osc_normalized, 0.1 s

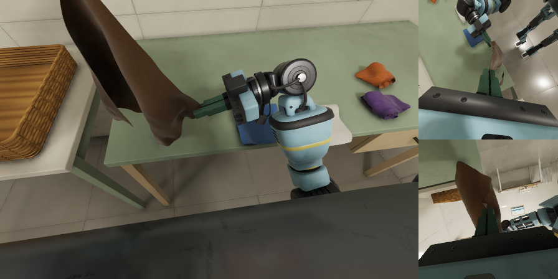R 449 -23 983, -4 95 -30, -100 -5 -1, 2. L 479 118 1216, -2 -46 -89, -71 64 -31, 2. Base. Head -8 58. Camera 188 -10 1281, 52 -7 -85, -14 -99 0

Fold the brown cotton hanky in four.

[-0.009, -0.033, 0.022, -0.048, 0.006, -0.002, 1.00, -0.018, 0.020, -0.020, -0.008, 0.024, 0.041, 1.00, 0.000, 0.000, 0.000, 0.000, 0.000]
